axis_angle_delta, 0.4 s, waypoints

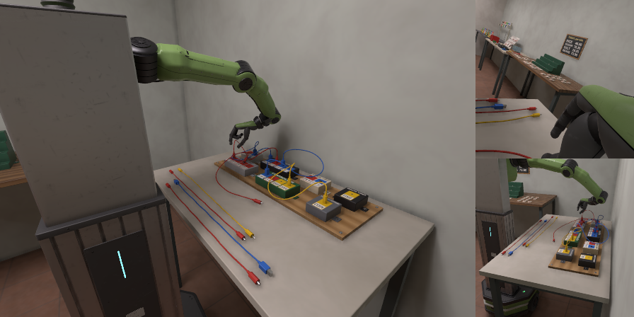R 191 -557 941, 8 44 -90, 67 64 38, 12, tips 15 28 124, 15 67 126, 6 44 74, -10 40 65. Base. Camera -701 -35 1258, 80 -48 -36, -52 -85 -2

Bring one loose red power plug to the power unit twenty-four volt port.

position: 0.1 -0.1 -0.7; rotation: 0.83 -0.05 0.55 0.5; gripper: 1.2; thumb: -0.1 0.1 0.0; index: 0.0 0.0 0.0; middle: 0.0 0.0 0.0; ring: 0.0 0.0 0.0
base: 0.0 0.0 0.0
